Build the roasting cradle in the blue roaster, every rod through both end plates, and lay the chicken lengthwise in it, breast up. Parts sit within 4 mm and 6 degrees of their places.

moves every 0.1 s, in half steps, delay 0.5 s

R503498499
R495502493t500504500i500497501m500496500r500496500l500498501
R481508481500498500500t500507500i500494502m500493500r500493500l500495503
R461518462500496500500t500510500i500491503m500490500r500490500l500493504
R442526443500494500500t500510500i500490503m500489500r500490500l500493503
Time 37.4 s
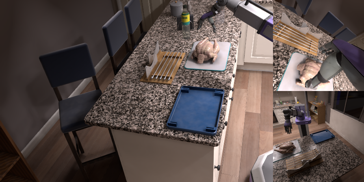C536 R584693657500600500422500562093t515490622i521603619m504605623r487605619l472601598e624652626

R428532431500494500500t500511500i500490502m500489500r500490500l501493503
R421534426500492500500t500511500i500489501m500489500r500490500l501493503
R420536425499492502500t500510500i500489501m500489500r500489500l500494502
R418536424499492502500t500507500i500489500m500489500r500489500l500493502
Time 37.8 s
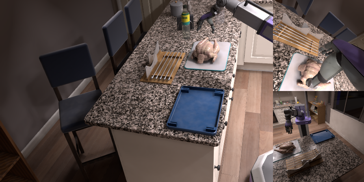C536 R581694655500600500421500562089t515496622i521599620m504600623r488600620l472598600e623652625

R419536422499492502500t500506500i500490500m500489500r500489500l500492502
R419536422500492500500t500505500i500492500m500490500r500489500l500493502
R419536422499492502500t500506500i500492500m500490500r500489500l500493502
R420536425499494502500t500507500i500493500m500494500r500494500l500492501
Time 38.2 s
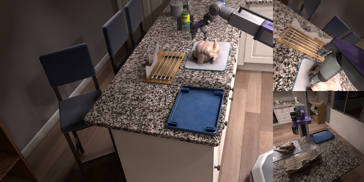C536 R565701640501600500418501558058t515510622i521583623m504584623r488585620l472588605e609659612

R420534425501492503500t500507500i500493500m500494500r500494500l501491501
R420536425500492500500t500508500i500494500m500496500l501493500
R420536425499492502500t500505500l500495500
R421536426499492502500t500505500
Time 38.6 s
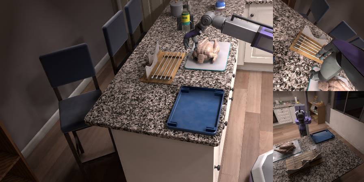C536 R551708626501600500416501554040t515517622i521573623m504572623r488572620l472580607e599663604

R420534423499492502500t500502499i500499500m500499500l500497500
R420534423500492500500t500508497i500496499m500497499
R419536422499492502500t500502500i499500500m500499500
R420534425501492503500t500503500i500499500m500499500
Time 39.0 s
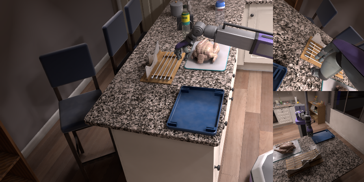C536 R533716610501600500413501549023t515526622i521564623m504564623r488565620l473569608e581671590

R420536425499492502500t501508498i500496499m500498499
R421534426499494502500t500500501i500501500m500501500
R421534426499494502500
R425534428500492500500i500504501
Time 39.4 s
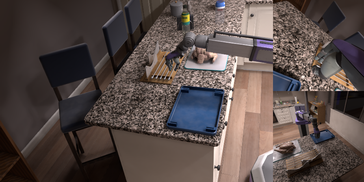C536 R518723596501600500411501545015t515532621i521561622m504562623r488564620l473566608e570676581

R435528437
R452520453499496502500t500499500
R474510473
R490502488499498502500
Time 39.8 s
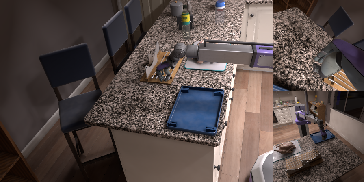C536 R500731580500600500408500540014t515533622i521562622m504563623r488564620l473566608e552683567

hold
hold
hold
hold
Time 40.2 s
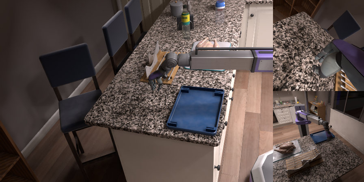C536 R490736569500600500407500537017t515532622i521564623m504563623r488564620l473566608e542687559

R504494502
R506492501
hold
R504496500
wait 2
